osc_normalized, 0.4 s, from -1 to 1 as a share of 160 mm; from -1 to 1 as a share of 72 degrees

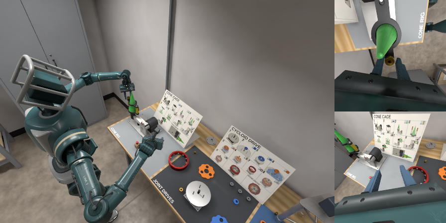R 434 -353 299, 67 46 -58, 56 -83 0, 53. L 550 161 240, -2 1 -100, -94 34 2, 31. Base. Camera 34 -837 1088, 52 53 -67, 75 -66 5

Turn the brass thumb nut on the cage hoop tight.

[0.000, 0.000, 0.000, 0.000, 0.000, 0.000, 0.05, -0.001, 0.001, 0.000, 0.005, -0.011, 0.615, 0.43, 0.000, 0.000, 0.000]
